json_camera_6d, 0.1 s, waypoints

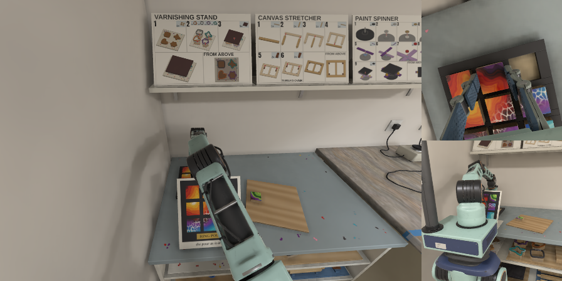R -81 161 996, -6 69 73, 100 0 9, 51. Base. Camera 1585, 0 -85 -52
{"arm": {"position": [-0.081, 0.161, 0.996], "rotation": [-0.060, -0.729, 0.682, 0.996, -0.001, 0.087], "gripper": 0.051}, "base": [0.000, 0.000, 0.000]}

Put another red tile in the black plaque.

{"arm": {"position": [-0.083, 0.165, 1.000], "rotation": [-0.070, -0.699, 0.712, 0.997, -0.034, 0.065], "gripper": 0.041}, "base": [0.001, 0.001, 0.000]}
